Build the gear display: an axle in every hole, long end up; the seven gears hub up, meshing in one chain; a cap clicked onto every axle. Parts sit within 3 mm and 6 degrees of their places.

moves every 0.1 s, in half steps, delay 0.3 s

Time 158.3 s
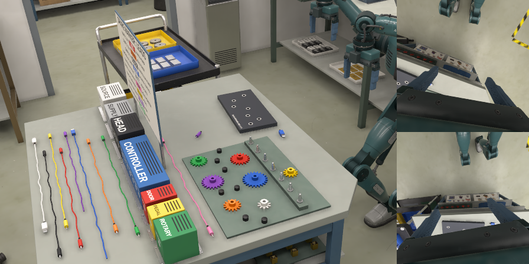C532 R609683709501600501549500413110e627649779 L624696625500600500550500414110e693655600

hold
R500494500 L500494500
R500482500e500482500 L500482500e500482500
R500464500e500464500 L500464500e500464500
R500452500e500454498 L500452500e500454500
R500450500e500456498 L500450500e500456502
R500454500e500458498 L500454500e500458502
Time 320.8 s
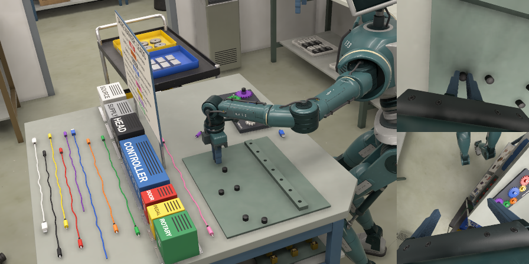C532 R595665747501600500461500408110e661631775 L495746593500600500532500405017e563689563

Re500500498 L515452580e480482524
L519474597e476488531
L522490604e472494538
L523500609e468498546
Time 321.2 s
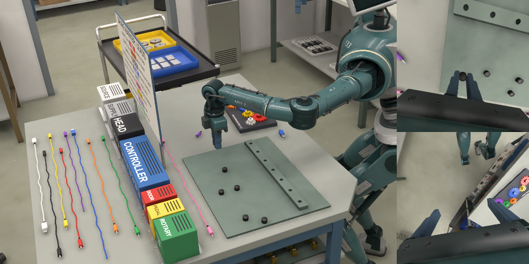C532 R595665747501600500461500408110e661631775 L496732600500600500532500405017e562686564

L521500608e469496550
L521500608
L523500609
L523500609
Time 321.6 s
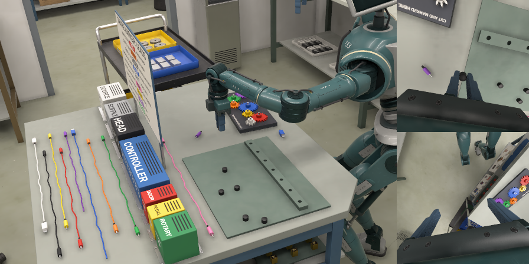C532 R595665747501600500461500408110e661631775 L501729622500600500532500405017e556684572

L523500609
L521500608
L521500608
L521500608e483494586
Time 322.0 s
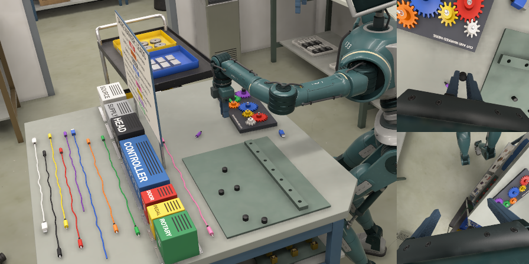C532 R595665747501600500461500408110e661632775 L505729645500600500532500405017e549684586

L521500606e489490586
L521500608
L521500606
L520504595
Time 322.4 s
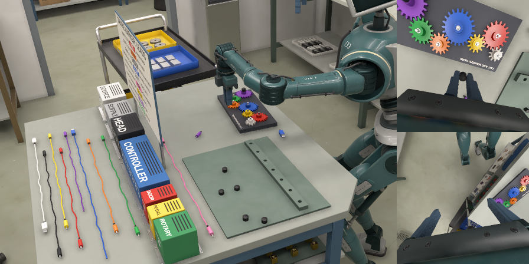C532 R595665747501600500461500408110e661631775 L510729669500600500532500405017e544684604

L517508580
L512516561
L506520541
L503518521
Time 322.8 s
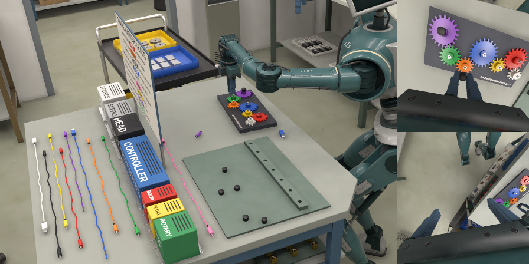C532 R595666748501600500461500408110e661631775 L514729692500600500532500405017e544683624

L502514509
hold
hold
hold
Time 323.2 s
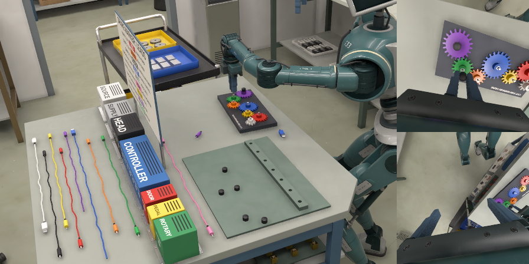C532 R595665747501600500461500408110e661631775 L516733701500600500532500405017e546685633

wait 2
L500506500
L500512500
L500516498
L500516498
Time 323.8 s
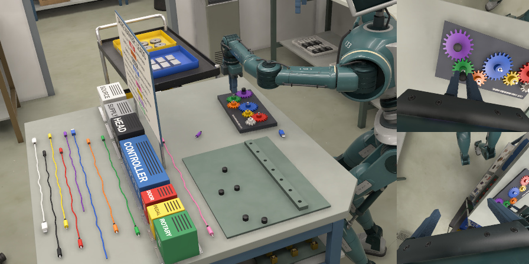C532 R595665747501600500461500408110e661631775 L516734702500600500532500405017e546685633

L500516500
L501514502e500498500
L502510500
L500502500
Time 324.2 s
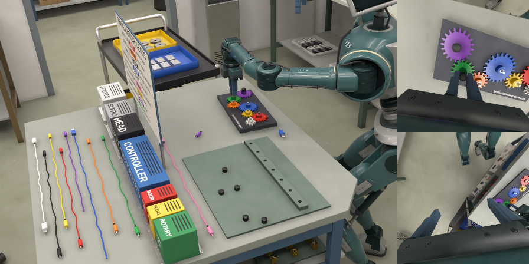C532 R595665747501600500461500408110e661631775 L516737701500600500532500405017e546687633

hold
hold
L500508500
L500514500
